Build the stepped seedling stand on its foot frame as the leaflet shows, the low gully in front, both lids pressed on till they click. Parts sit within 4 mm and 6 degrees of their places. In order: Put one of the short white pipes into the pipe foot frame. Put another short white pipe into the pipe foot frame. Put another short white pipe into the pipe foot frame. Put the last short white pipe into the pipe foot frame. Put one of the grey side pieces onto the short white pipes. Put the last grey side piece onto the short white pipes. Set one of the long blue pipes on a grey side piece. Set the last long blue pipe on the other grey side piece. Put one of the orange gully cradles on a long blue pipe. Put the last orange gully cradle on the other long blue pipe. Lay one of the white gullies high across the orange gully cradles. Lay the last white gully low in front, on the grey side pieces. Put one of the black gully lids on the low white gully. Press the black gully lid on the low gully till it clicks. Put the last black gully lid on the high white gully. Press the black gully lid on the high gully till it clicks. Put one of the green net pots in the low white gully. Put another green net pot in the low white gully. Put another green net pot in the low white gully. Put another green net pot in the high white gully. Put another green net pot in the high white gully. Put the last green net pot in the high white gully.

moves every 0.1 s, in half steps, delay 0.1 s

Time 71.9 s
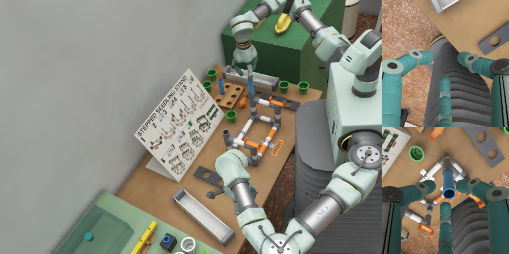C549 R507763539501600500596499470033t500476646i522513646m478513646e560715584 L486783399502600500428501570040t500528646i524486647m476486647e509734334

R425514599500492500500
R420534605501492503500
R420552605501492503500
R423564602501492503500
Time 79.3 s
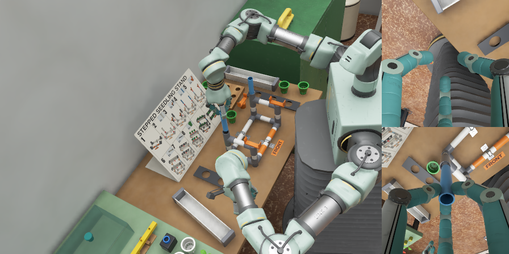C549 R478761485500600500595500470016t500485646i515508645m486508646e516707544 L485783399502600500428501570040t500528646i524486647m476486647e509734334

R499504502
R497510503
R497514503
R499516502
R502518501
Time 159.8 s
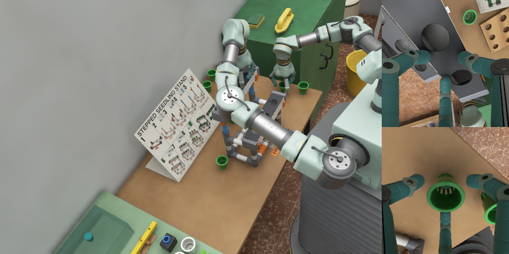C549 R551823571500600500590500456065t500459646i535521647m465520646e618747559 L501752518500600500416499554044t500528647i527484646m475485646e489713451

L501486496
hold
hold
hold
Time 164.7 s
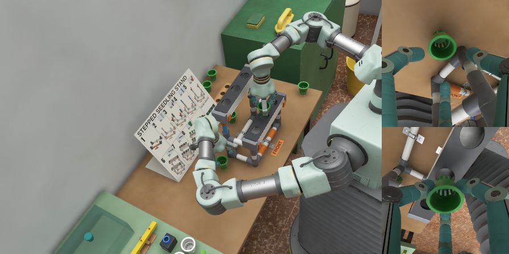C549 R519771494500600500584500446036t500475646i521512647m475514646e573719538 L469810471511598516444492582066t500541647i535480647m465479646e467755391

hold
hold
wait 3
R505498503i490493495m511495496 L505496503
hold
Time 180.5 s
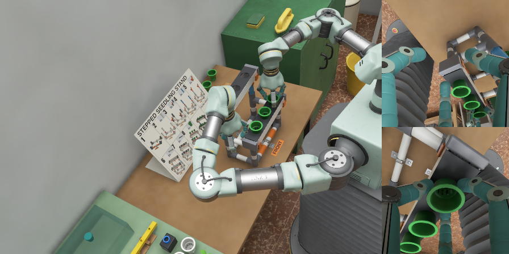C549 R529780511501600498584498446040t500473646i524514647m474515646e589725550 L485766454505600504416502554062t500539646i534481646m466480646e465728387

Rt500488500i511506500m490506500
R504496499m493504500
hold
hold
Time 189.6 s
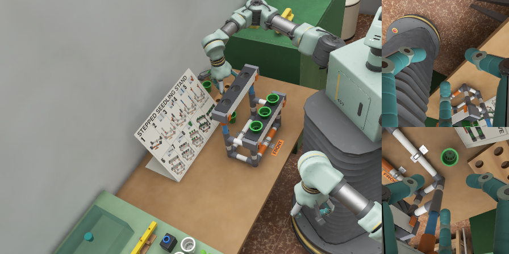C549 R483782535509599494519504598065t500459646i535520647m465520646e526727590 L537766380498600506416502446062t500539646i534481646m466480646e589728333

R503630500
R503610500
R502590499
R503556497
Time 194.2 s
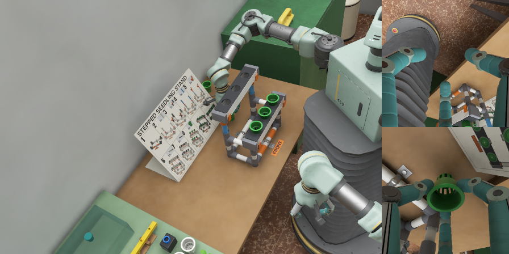C549 R482815534509599494519504598037t500473646i523513646m477513646e523737588 L537765380498600506416502446062t500539646i534481646m466480646e589728333

R439376470
R432374465502496499500
R430374459502496499500
R432374455500494500500
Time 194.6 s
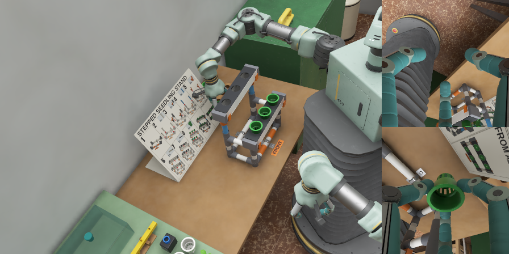C549 R472796529509599494518504598037t500473646i523513646m477513646e518730583 L537765380498600506416502446062t500539646i534481646m466480646e589728333

R437374448500494500500
R444372445500494500500
R456370440501494502500
R472370435501494502500
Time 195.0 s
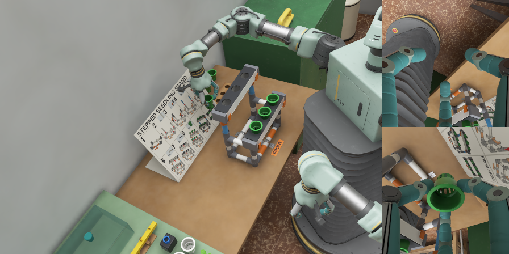C549 R461775521510599495515504599037t500473646i523513646m477513646e510721572 L537765380498600506416502446062t500539646i534481646m466480646e589728333

R491370432501492502500
R514372429500492500500
R538376427500492500500
R561388426500494500500
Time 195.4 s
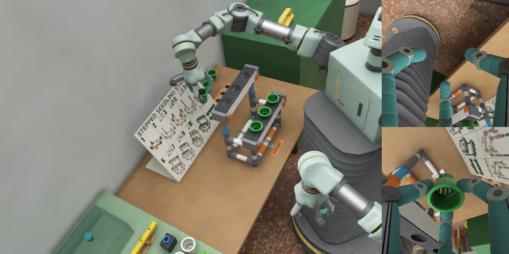C549 R459755510509599495510504599037t500473646i523513646m477513646e506708560 L537766380498600506416502446062t500539646i534481646m466480646e589728333

R584402429500494500500
R594424435500494500500
R598448443500494500500
R585482456
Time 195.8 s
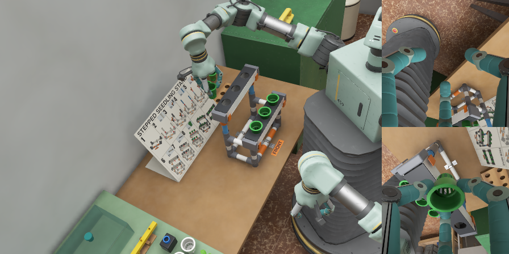C549 R472739498509599496507503600037t500473646i523513646m477513646e508699556 L537765380498600506416502446062t500539646i534481646m466480646e589728333

R563514469499496498500
R539528484499498498500
R519524495
hold
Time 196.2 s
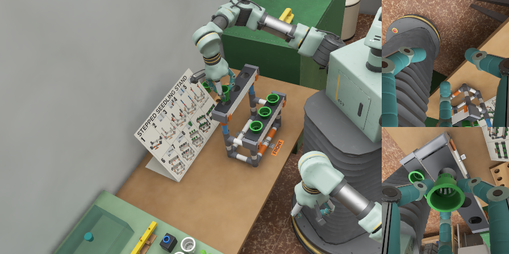C549 R482741493509599496505504600037t500473646i523513646m477513646e508699556 L537766380498600506416502446062t500539646i534481646m466480646e589728333

hold
hold
Ri490494496m510495496
R503498500
R503502500505500503500
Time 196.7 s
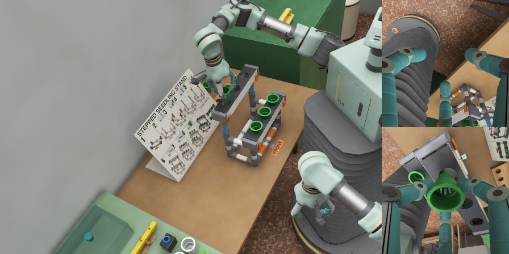C549 R483742493510599496505504600037t500473646i523513646m477513646e508700557 L537765380498600506416502446062t500539646i534481646m466480646e589728333

R504506502508500506500
R506508501513500510500
R506510501513500510500
R506522501509500508500
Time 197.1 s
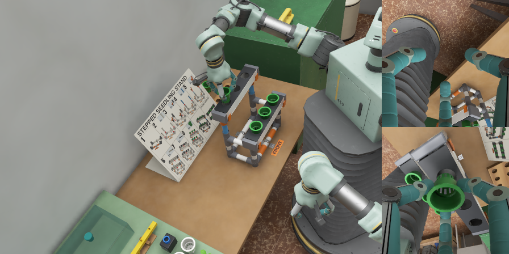C549 R483743493506600500505499600037t500473646i523513646m477513646e508700556 L537766380498600506416502446062t500539646i534481646m466480646e589728333

R504534499
R503540500
R501536502
R503524503
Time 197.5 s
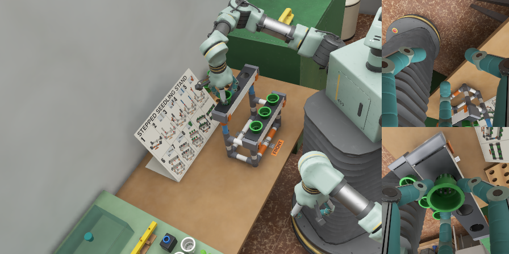C549 R483748493503600504505496600037t500473646i523513646m477513646e507701556 L537766380498600506416502446062t500539646i534481646m466480646e589728333

R504512502
hold
hold
hold
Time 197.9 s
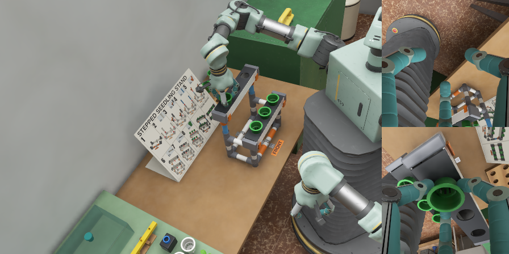C549 R483751493503600503505496600037t500473646i523513646m477513646e506703556 L537765380498600506416502446062t500539646i534481646m466480646e589728333

hold
hold
R501498502
hold
R501500502
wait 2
R501498502t500504499i495497498m505497499
Rt500499500i499500500m500500501
Rt500498500i501501500m499501500
Rt500497500i502501500m498501500
Rt500496500i503502500m497502499
Rt500492500i508504500m493504500
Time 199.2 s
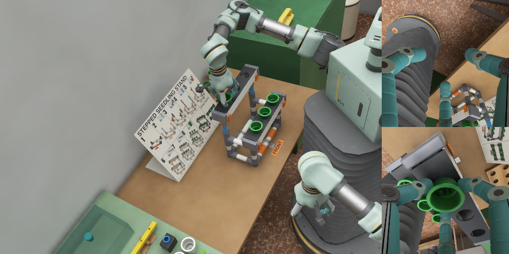C549 R483751494504600503505496600041t500471646i525514646m476514646e506703556 L537766380498600506416502446062t500539646i534481646m466480646e589728333

Rt500489500i510506500m490506500
hold
hold
Ri502502500
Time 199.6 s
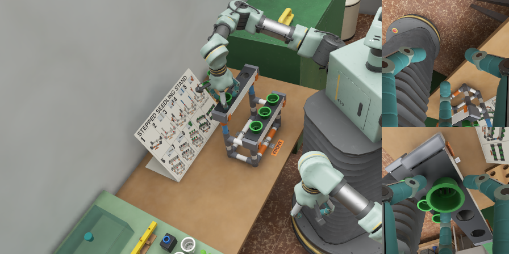C549 R483751494503600503505496600061t500461646i533519647m467519646e506703556 L537766380498600506416502446062t500539646i534481646m466480646e589728333

hold
hold
R503484503
R503462503
R502442512500498500500
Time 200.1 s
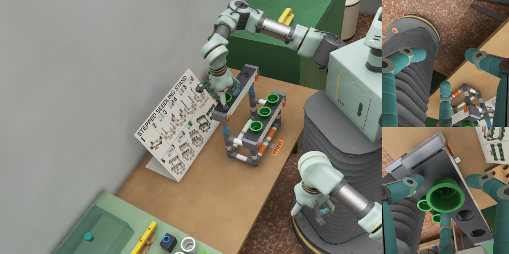C549 R483751494504600503505496600065t500459646i535520647m465521646e506703556 L537766380498600506416502446062t500539646i534481646m466480646e589728333

R501430523501494502500
R497436544503490503500
R493452568501486504500
R489478594502480506500
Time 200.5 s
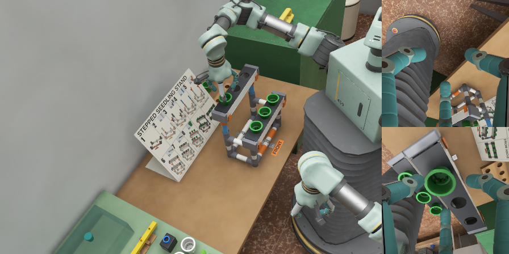C549 R483741497503600504502496600065t500459646i535520647m465521646e510697557 L537766380498600506416502446062t500539646i534481646m466480646e589728333

R487504617502476506500
R485526629505472506500
R484542632505472506500
R485552629505472506500
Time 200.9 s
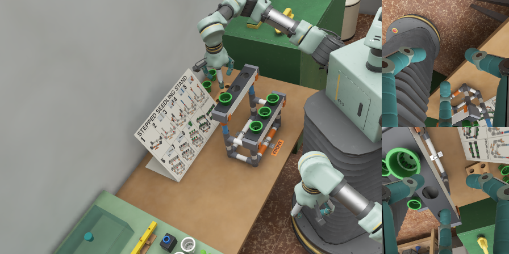C549 R480740514499600505490495599065t500459646i535520647m465521646e517698569 L537765380498600506416502446062t500539646i534481646m466480646e589728333

R485560626505472506500
R485564624505472506500
R485568624505472506500
R485572621506472508500
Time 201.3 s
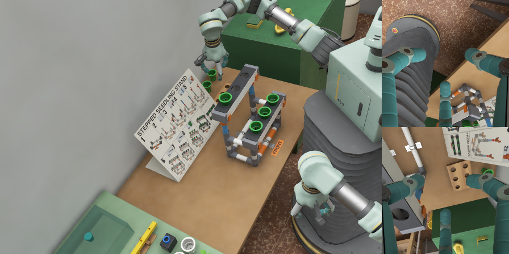C549 R476750535495600507475492596065t500459646i535520647m465521646e525706583 L537765380498600506416502446062t500539646i534481646m466480646e589728333

R487574620508474506500
R487576617508474506500
R487578617507476505500
R487578617507476505500
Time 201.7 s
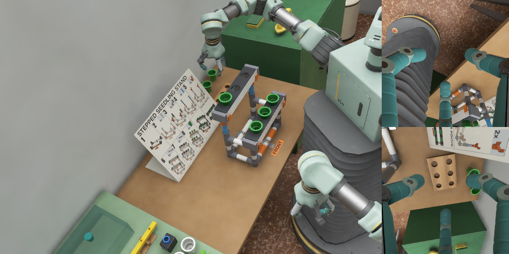C549 R473762555490599509461488591065t500459646i535520647m465521646e533717593 L537765380498600506416502446062t500539646i534481646m466480646e589728333

R486580615507476505500
R487582614507476505500
R488584611508476506500
R488584611509476505500
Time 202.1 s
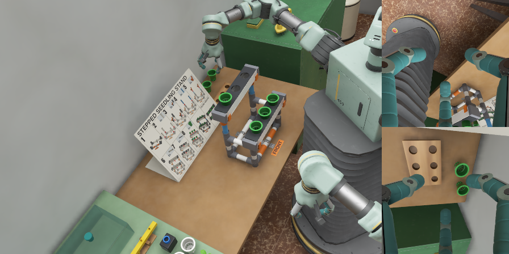C549 R470776574486598510449484584065t500459646i535520647m465521646e540728600 L537765380498600506416502446062t500539646i534481646m466480646e589728333

R489584610509476505500
R488586608508476504500
R488588608508476504500
R490586604509478505500
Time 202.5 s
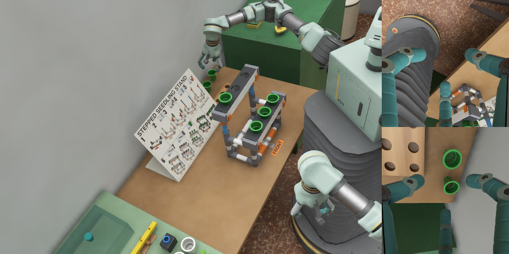C549 R467790592482598512438479576065t500459646i535520647m465521646e546736603 L537765380498600506416502446062t500539646i534481646m466480646e589728333

R489584597508480506500
R492576582507482505500
R494568562505486503500
R496550539
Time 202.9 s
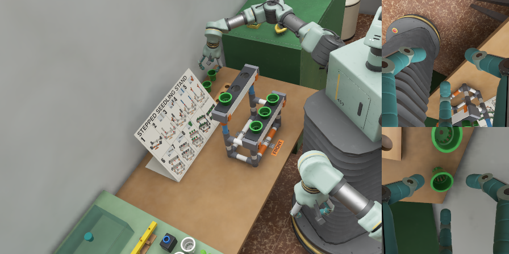C549 R465805608478597514430475567065t500459646i535520647m465521646e548738604 L537765380498600506416502446062t500539646i534481646m466480646e589728333

R501528520
hold
hold
hold
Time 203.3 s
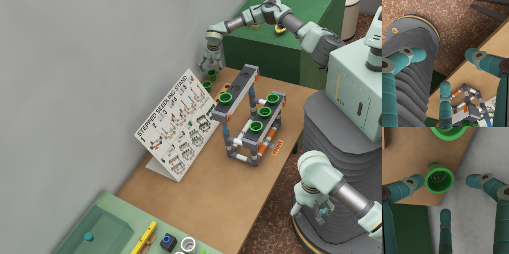C549 R464812613477596515428473564065t500459646i535520647m465521646e546737603 L537765380498600506416502446062t500539646i534481646m466480646e589728333

hold
R502496499
hold
R503502497
R505514493
R505526493501500502500
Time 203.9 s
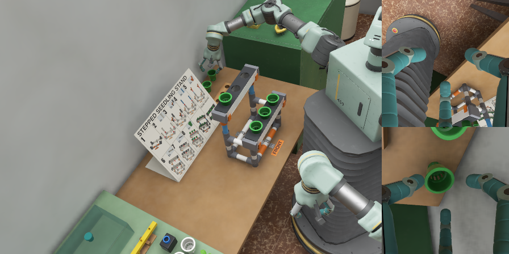C549 R464812614477596515428473564065t500459646i535520647m465521646e546737603 L537765380498600506416502446062t500539646i534481646m466480646e589728333

R505536493
R503540497
R503538497
R502526499
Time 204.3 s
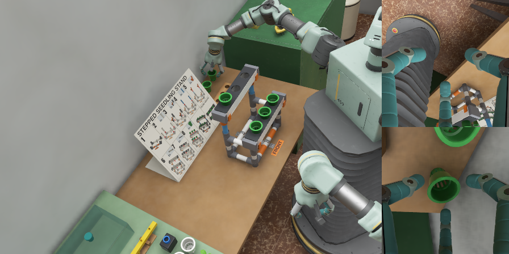C549 R464819613477596515428472564065t500459646i535520647m465521646e545737602 L537765380498600506416502446062t500539646i534481646m466480646e589728333

hold
R504502499
hold
hold
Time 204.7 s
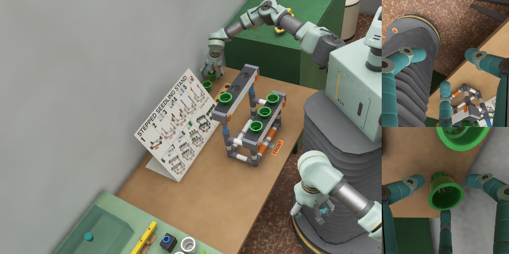C549 R464822613477596515428472564065t500459646i535520647m465521646e543737602 L537765380498600506416502446062t500539646i534481646m466480646e589728333

hold
hold
R502494496
hold
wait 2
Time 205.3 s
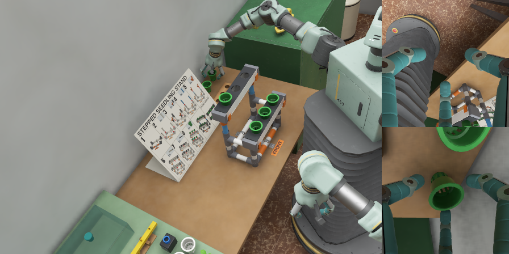C549 R464822613477596515428472564065t500459646i535520647m465521646e543737602 L537765380498600506416502446062t500539646i534481646m466480646e589728333

hold
Rt500504500i496498500m504497500
hold
Rt500504500i496498500
Rt500504500i496497500m504498500
Rt500504500i496497500m504498500
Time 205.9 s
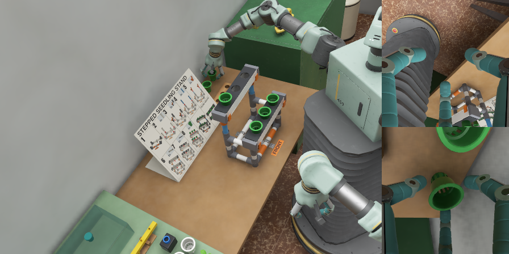C549 R464822613477596515428472564058t500463646i532519647m468518646e543737602 L537765380498600506416502446062t500539646i534481646m466480646e589728333

Rt500504500i496497500m504498500
Rt500504500i496498500m504498500
Rt500504500i496498500m504498500
Rt500504500i500501500m499500500
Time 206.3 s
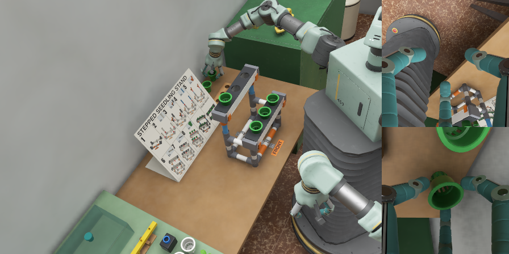C549 R464822613477596515428472564049t500467646i528516647m472516646e543737602 L537765380498600506416502446062t500539646i534481646m466480646e589728333

Rt500504500
Rt500504501m499501500
Rt500504500
Rt500505500
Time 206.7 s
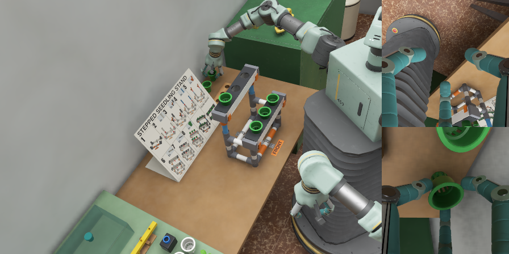C549 R464822613477596515428472564047t500472646i529517647m471516647e543737602 L537765380498600506416502446062t500539646i534481646m466480646e589728333

Rt500506500
Rt500505500
Rt500505500
Rt500505500
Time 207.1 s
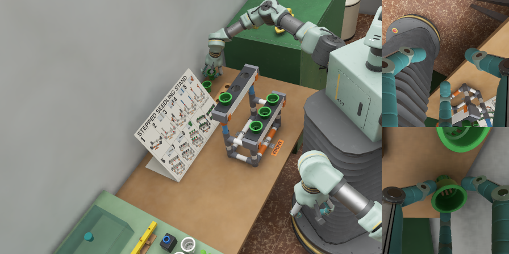C549 R464822613477596515428472564043t500478647i529517647m471517647e543737602 L537765380498600506416502446062t500539646i534481646m466480646e589728333

Rt500505500
Rt500505500
Rt500506500
Rt500506500
